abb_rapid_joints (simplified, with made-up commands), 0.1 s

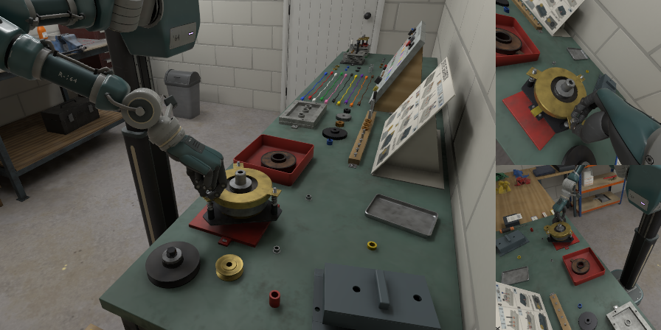R joints 61 98 -94 123 60 -25 21, 378 -347 120, -1 0 -100, 95 32 0, 5, tips 15 37 124, 24 58 125, 6 56 125, -10 43 56, -22 42 51. Torso joints 827. Base. Camera 713 -848 534, -37 78 -51, 91 42 -2
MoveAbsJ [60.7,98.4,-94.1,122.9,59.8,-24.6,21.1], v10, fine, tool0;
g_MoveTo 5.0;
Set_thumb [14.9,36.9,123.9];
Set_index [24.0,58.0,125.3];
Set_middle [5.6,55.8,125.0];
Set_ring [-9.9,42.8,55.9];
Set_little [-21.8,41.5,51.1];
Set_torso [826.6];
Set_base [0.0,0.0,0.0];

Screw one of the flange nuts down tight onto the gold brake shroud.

MoveAbsJ [64.3,97.8,-98.5,127.3,37.6,-32.7,53.2], v200, fine, tool0;
g_MoveTo 0.0;
Set_thumb [17.9,50.7,119.1];
Set_index [21.9,51.2,122.4];
Set_middle [5.6,50.1,121.4];
Set_ring [-10.0,43.1,55.7];
Set_little [-21.4,41.5,51.1];
Set_base [0.1,0.0,0.0];
